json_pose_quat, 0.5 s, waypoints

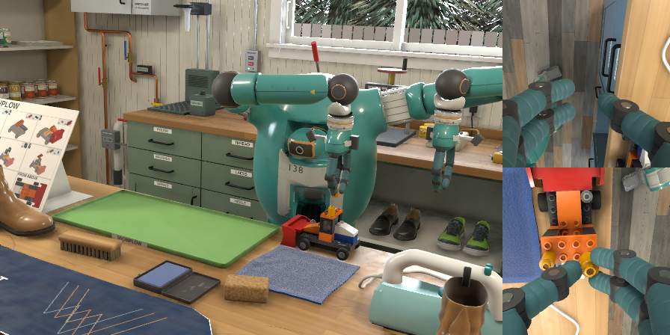R 442 74 153, -5 1 -100, -94 33 5, 5, tips 0 -12 145, 12 11 146, -12 9 147. L 401 314 172, 0 0 -100, 94 -35 0, 18, tips 0 18 146, 12 -18 147, -12 -16 147. Base. Camera 1728 71 541, -95 -15 -26, -17 99 4
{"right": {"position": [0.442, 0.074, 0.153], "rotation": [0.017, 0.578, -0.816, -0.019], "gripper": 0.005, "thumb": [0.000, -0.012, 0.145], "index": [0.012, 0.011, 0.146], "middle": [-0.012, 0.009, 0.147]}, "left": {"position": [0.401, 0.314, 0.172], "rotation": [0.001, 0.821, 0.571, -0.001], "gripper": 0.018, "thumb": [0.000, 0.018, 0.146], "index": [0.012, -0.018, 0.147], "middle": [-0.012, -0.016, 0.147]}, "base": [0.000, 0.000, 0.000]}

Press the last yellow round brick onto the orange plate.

{"right": {"position": [0.441, 0.085, 0.150], "rotation": [0.014, 0.576, -0.817, -0.019], "gripper": 0.000, "thumb": [0.000, -0.005, 0.142], "index": [0.012, 0.005, 0.143], "middle": [-0.012, 0.005, 0.145]}, "left": {"position": [0.402, 0.314, 0.172], "gripper": 0.019, "middle": [-0.012, -0.017, 0.146]}}
